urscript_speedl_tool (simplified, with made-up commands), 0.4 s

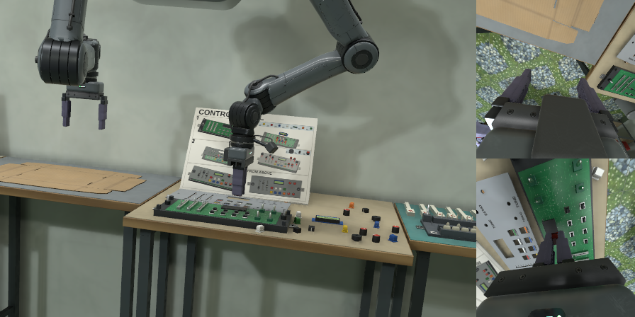R 27 324 1430, 0 100 0, -27 0 -96, 11. L -432 186 1533, 0 100 0, 100 0 -7, 94. Base. Camera 401, 1 16 99, 100 -8 0

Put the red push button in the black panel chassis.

right: speedl(in_tool([-0.117, 0.086, 0.043, 0.00, 0.00, -0.18]), a=5)
right: rq_move(254)
left: speedl(in_tool([0.000, 0.000, 0.000, 0.00, 0.00, 0.00]), a=5)
left: rq_move(0)
set_base([0.000, 0.000, 0.000])
